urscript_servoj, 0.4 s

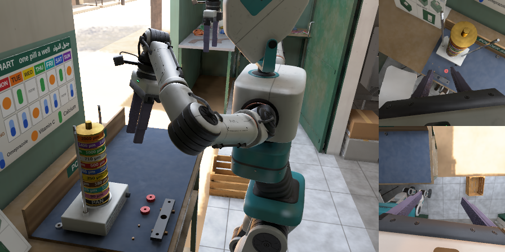R joints 166 52 -138 80 126 -115 17, 373 -415 1279, 0 0 -100, 0 -100 0, 128. L joints 142 68 -104 117 108 -112 93, 364 356 1180, 18 18 -97, 71 -70 1, 56. Torso joints 385. Base. Camera -41 1078 1596, 29 -86 -43, -94 -33 3
servoj([2.8928, 0.9152, -2.4087, 1.4033, 2.1931, -2.0095, 0.3032]) # right
rq_move(0) # right
servoj([2.4763, 1.1858, -1.8220, 2.0451, 1.8765, -1.9552, 1.6195]) # left
rq_move(144) # left
set_torso([0.385])
set_base([0.000, 0.000, 0.0000])

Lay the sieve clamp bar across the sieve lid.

servoj([2.8940, 0.9176, -2.4093, 1.4076, 2.1923, -2.0079, 0.3051]) # right
servoj([2.3781, 1.3141, -1.9151, 2.2135, 1.8768, -1.8723, 2.1038]) # left
set_torso([0.386])
set_base([0.000, 0.000, 0.0001])
